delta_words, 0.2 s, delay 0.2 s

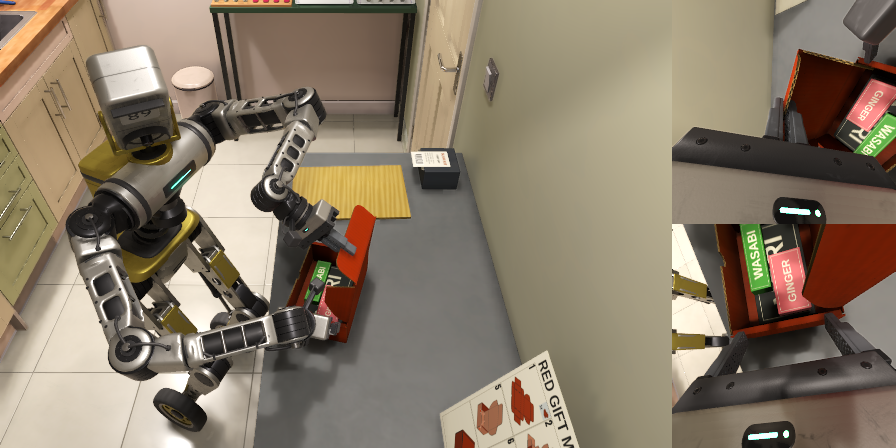R -53 974 642, 15 81 57, 97 -1 -24, 104. L 27 806 710, 77 61 -20, -59 79 15, 5. Base. Camera 1053, 0 71 70, 100 0 0

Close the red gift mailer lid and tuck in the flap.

R down 9 away 2 tipnear 1 tipleft 1 close 1 L left 2 down 6 away 2 tipnear 3 tipright 14 open 3
